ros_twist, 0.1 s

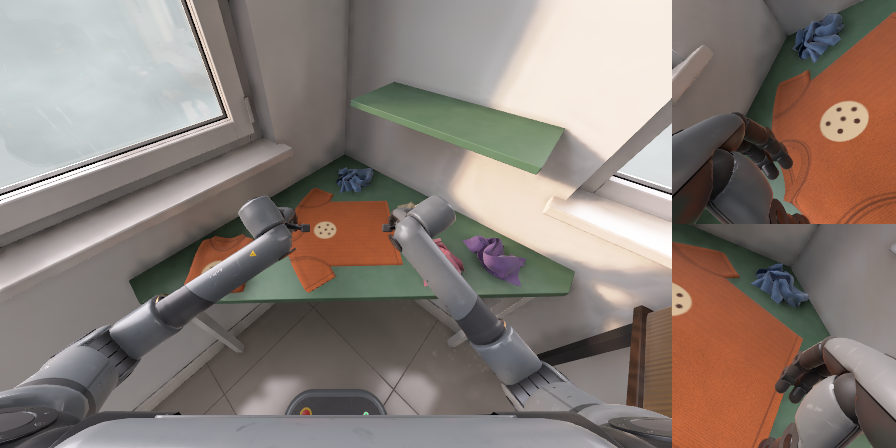R 551 -183 871, -1 1 -100, 100 0 -1, 47, tips 17 15 123, 26 78 125, 6 79 125, -15 79 121. L 552 139 872, -1 0 -100, -100 0 1, 47, tips 17 -15 123, 26 -78 125, 6 -78 124, -15 -79 121. Base. Head 0 49. Camera 128 0 1407, 66 0 -75, 0 -100 0

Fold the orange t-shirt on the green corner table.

right_twist: {linear: {x: 0.040, y: -0.003, z: -0.130}, angular: {x: 0.00, y: 0.00, z: 0.00}}
right_gripper: {position: 0.047}
right_thumb: {thumb_x: 0.000, thumb_y: 0.000, thumb_z: 0.000}
right_index: {index_x: 0.000, index_y: 0.000, index_z: 0.000}
right_middle: {middle_x: 0.000, middle_y: 0.000, middle_z: 0.000}
right_ring: {ring_x: 0.000, ring_y: 0.000, ring_z: 0.000}
left_twist: {linear: {x: 0.043, y: -0.005, z: -0.131}, angular: {x: 0.00, y: 0.00, z: 0.00}}
left_gripper: {position: 0.046}
left_thumb: {thumb_x: 0.000, thumb_y: 0.000, thumb_z: 0.000}
left_index: {index_x: 0.000, index_y: 0.000, index_z: 0.000}
left_middle: {middle_x: 0.000, middle_y: 0.000, middle_z: 0.000}
left_ring: {ring_x: 0.000, ring_y: 0.000, ring_z: 0.000}
cmd_vel: {linear: {x: 0.000, y: 0.000}, angular: {z: 0.00}}
head: {pan: 0.00, tilt: 0.00}
